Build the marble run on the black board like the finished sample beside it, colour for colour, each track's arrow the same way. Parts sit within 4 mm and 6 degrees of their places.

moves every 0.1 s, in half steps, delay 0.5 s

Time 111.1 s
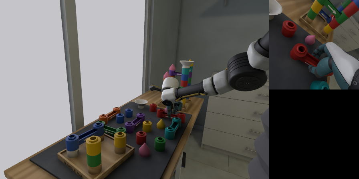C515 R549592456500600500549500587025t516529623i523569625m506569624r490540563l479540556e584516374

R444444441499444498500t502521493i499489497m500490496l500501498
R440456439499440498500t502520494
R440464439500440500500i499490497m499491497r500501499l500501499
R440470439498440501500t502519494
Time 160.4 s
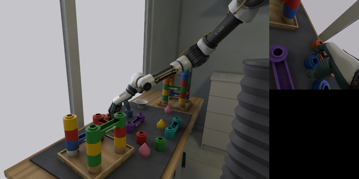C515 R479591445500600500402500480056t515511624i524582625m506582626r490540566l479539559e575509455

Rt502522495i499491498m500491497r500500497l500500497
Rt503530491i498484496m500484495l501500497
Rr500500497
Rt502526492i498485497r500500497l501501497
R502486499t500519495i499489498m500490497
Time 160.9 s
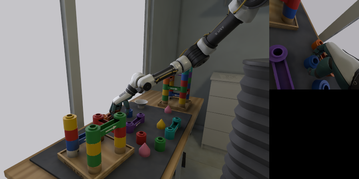C515 R479591445500600500402500480039t515519624i524574626m506574626r490540566l479539559e575509455

R502468499t500515497i499491499m500493498r500500497l500500498
R496448491t500513498i499492499m500494499r500500497l500500498
R488434472t500511498i499493499m500495499l500500498
R479426449t500510498i499494499r500501498l500501498
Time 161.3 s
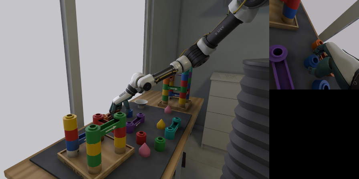C515 R479591445500600500402500480035t516523624i524573625m506573625r490540563l479539557e575509455

R469422427t500509498i499495499m500496499
R460420411t500508498r499501499l500501499
R459424402i500496499m500497499r499501499l500501499
R459426402
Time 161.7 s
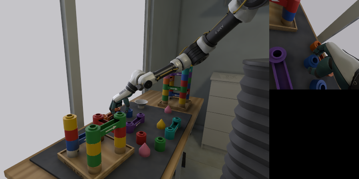C515 R478586445500600500402500480035t515523624i524573625m506572625r490540559l479539554e576505458

R461428401t501510498i500495499m500496499r500501499l500501499
R462428403t501511498i499494499m500495499r500501499
R467432409t501512498
R472442425
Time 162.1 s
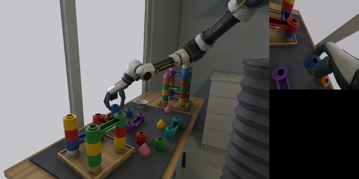C515 R473571432500600500402500480036t515522624i524573625m506572625r490541557l479541552e572503458

R481458446r500501500
R490474466
hold
hold
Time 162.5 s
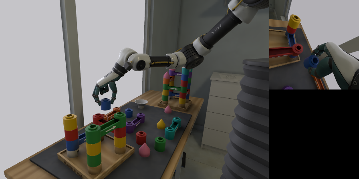C515 R465558413500600500402500480036t515522624i524573625m506572625r490542556l478542551e565511445

Rt501510498
hold
R503498498
R503508491
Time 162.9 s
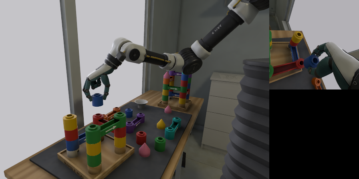C515 R460549401500600500402500480035t515522624i524573625m506572625r490543556l478542551e559514433

R506522484
R507532481502500499500
R509534485
R505528489
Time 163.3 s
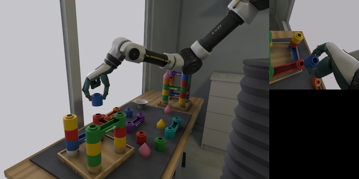C515 R460549401500600500402500480035t515522624i524573625m506572625r490543556l478542551e559514433

R503522498
R502514499
R502510499
R503506498
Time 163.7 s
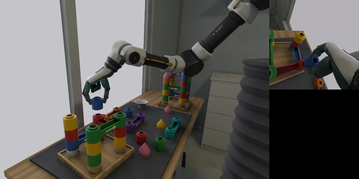C515 R461553399501600500402501480035t515522624i524573625m506572625r490543556l478542551e560516429

R502504499
hold
R502498499
hold
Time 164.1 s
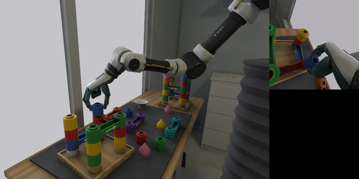C515 R461559398501600501402501480035t515522624i524573625m506572625r490543556l478542551e561518427

hold
Rt501505499i500497499m500498499
Rt500499500i500499500m500499500
Rt500498500i500502500m500502500
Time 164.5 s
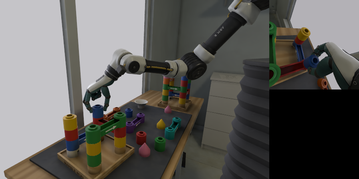C515 R461560398501600501402501480035t515522624i524573625m506572625r490543556l478542551e561519426

Rt500496500i500505500m500505500
Rt500491500i500510500m500511500r500499502l500499501
Rt500491500i500507500m500509500r500500504l501498505
Rt500494500m500505500r500499504l500499504
Rr500497504l501498504
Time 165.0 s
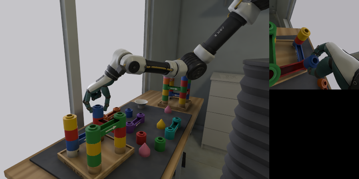C515 R461560398501600501402501480037t515521624i524574625m506573625r490543556l478542551e561519426

Rr500498504l500499504
Rr500499505l501499504
hold
hold
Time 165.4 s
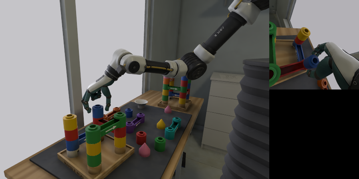C515 R461560398501600501402501480055t515512624i524582625m506582625r490543559l478540553e561519426

Rr500500501l500500501
hold
R502488499
R502470499
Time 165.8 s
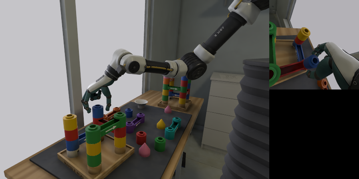C515 R461560398501600501402501480056t515511624i524582625m506583625r490540564l479539558e561519426

R506452498
R513440498
R538448499
R571466499
R599492497500500500500
R611510494
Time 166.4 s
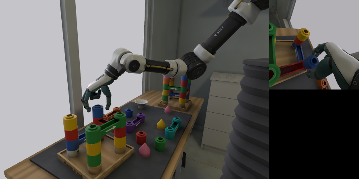C515 R461558398501600501402501480056t515511624i524582625m506583625r490540566l479539560e561518427

R614526492
R612538488
R607548484
R603554482
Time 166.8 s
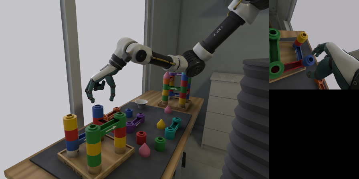C515 R468549398500600501402501480056t515511624i524582625m506583625r490540566l479539560e564516435

R598560481
R594564479
R588566478
R581566478498500501500
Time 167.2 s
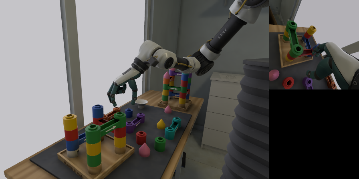C515 R489554397500600501402500480056t515511624i524582625m506583625r490540566l479539560e580518446

R565558479
R547542484500498500500
R526524488
R510510493
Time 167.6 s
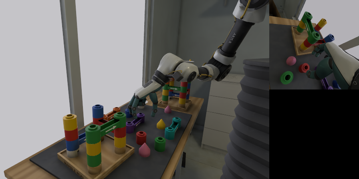C515 R509566393500600501402500480056t515511624i524582625m506583625r490540566l479539560e601524441

hold
hold
hold
hold
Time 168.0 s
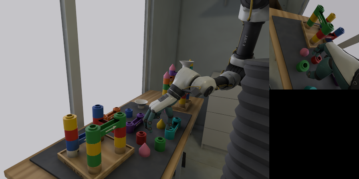C515 R523577390499600500402499480056t515511624i524582625m506583625r490540566l479539560e618527431

hold
R498500497
hold
hold
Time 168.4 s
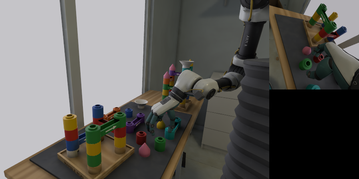C515 R524579389500600500402500479056t515511624i524582625m506583625r490540566l479539560e620527430

hold
R501514497
R501532497
R501544497
R499544496
R499534496
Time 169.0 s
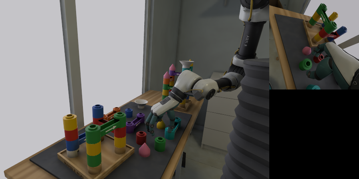C515 R524579389500600500402500479056t515511624i524582625m506583625r490540566l479539560e619528430

R499524498
R499514498
R500510500
R501504497
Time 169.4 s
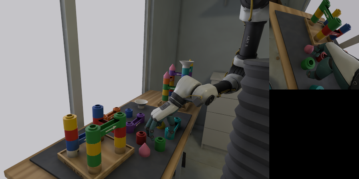C515 R524585389500600500402500479056t515511624i524582625m506583625r490540566l479539560e620528428

hold
hold
hold
Rt500512500i500488500m500488500
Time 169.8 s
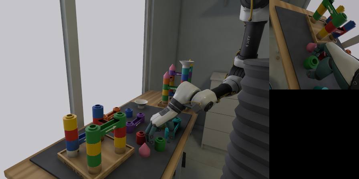C515 R524590389500600500402500479056t515511624i524582625m506583625r490540566l479539560e620529427

hold
Rt500501500i499499500m500499500
Rt500508499i499498500m500498499r500500499l500500499
Rt501519496i499493498m500493497r500500497l501500498
Rt503531491i499484496m500484495l501500497
Ri499485497r500500497
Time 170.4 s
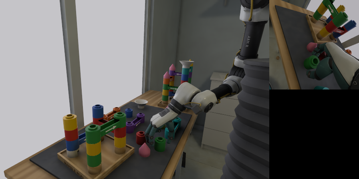C515 R524591389500600500402500479052t515513624i524580625m506580625r490540566l479539560e620529426

Rt502526492m500485496r500500497l501500497
R499488498t502523493i498487497m499486496r500500497
R499472498t502521494i498489497m499488496r500500497l500501498
R493450500t501518495i498491498m500490497r500500497l500500498
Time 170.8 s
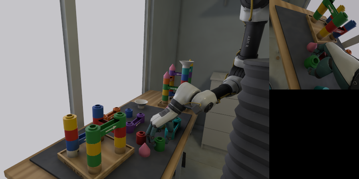C515 R524591389500600500402500479036t515523624i524573625m506574625r490540565l479539559e620529426

R482430502500502500500t501515496i499493498m500492498l500500498
R459418508500504500500t501514497i499493499r500501498l500501498
R436416511500506500500t501513497i499494499m500493498
R417420516500506500500r500501499l500501499
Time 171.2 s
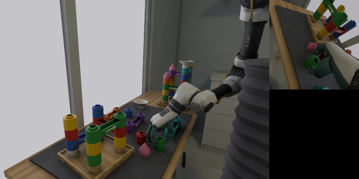C515 R524590389500600500402500479034t515524624i524572625m506573625r490540561l479539555e620529427

R408424517500508500500r499501499l500501499
R404428518502508499500
R403432516502508499500r499501499l500501499
R403436516500508500500t501514497i499493499r500501499
